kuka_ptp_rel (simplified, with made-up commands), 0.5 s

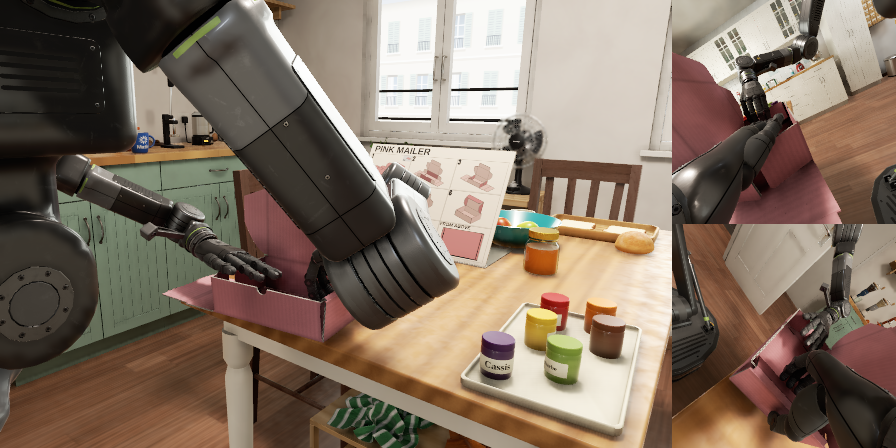R joints 30 24 -37 84 -110 77 101, 436 -93 45, 17 5 -98, -24 97 1, 45, tips 15 18 124, 21 80 125, 4 76 125, -12 70 122, -27 73 109. L joints 40 39 -73 67 138 -56 -97, 386 114 5, -17 -47 -86, -12 88 -46, 28, tips 54 -104 74, 26 -141 101, 4 -154 101, -17 -145 98, -40 -121 87. Torso joints 352. Base. Camera -186 -553 353, 78 58 -22, 60 -80 1

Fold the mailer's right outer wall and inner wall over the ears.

R: PTP_REL {A1 -0.01, A2 0.17, A3 -0.44, A4 -0.52, A5 -1.81, A6 -0.73, A7 1.07}
R: GRIP(25.8)
R: SET_thumb({thumb_x 0.0, thumb_y 4.0, thumb_z -0.3})
R: SET_index({index_x 0.0, index_y -2.1, index_z 0.2})
R: SET_middle({middle_x 0.0, middle_y -1.7, middle_z 0.4})
R: SET_ring({ring_x 0.0, ring_y -1.1, ring_z 0.0})
L: PTP_REL {A1 0.02, A2 -0.03, A3 0.00, A4 -0.05, A5 0.00, A6 -0.02, A7 0.01}
L: GRIP(28.7)
L: SET_thumb({thumb_x 2.7, thumb_y 1.5, thumb_z 0.0})
